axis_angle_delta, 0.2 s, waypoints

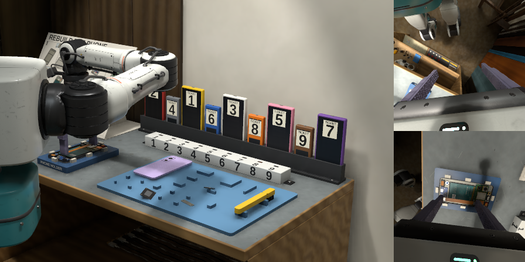R 526 -152 51, 0 0 -100, 77 -63 0, 94. L 337 159 180, 0 0 -100, 0 100 0, 128. Camera -1168 -424 639, 95 -3 -31, -3 -100 1

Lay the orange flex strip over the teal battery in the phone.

right position: 0.0 0.0 -0.8; rotation: -0.04 -0.18 -0.98 1.0; gripper: 9.1
left position: 0.0 0.0 0.0; rotation: -0.04 0.01 -1.00 0.2
